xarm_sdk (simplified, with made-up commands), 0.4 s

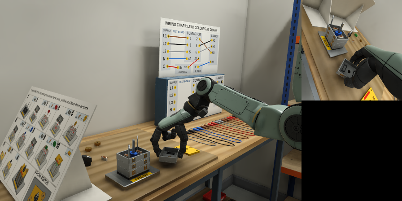R 478 136 54, 0 0 -100, 60 80 0, 55, tips 19 18 149, 31 92 150, 8 93 150, -13 49 71. Base. Camera -262 517 399, 91 -37 -19, -38 -93 2
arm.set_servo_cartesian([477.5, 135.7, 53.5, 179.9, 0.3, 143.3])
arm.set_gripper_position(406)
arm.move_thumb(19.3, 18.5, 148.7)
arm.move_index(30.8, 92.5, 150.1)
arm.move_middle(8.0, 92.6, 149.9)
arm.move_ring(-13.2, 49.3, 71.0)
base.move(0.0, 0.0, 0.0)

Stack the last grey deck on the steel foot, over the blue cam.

arm.set_servo_cartesian([477.5, 135.7, 55.6, 180.0, 0.2, 143.4])
arm.set_gripper_position(302)
arm.move_thumb(19.8, 26.9, 147.7)
arm.move_index(30.8, 88.0, 149.1)
arm.move_middle(8.0, 88.1, 148.9)
arm.move_ring(-14.2, 51.4, 67.7)
base.move(-0.2, 0.0, 0.0)
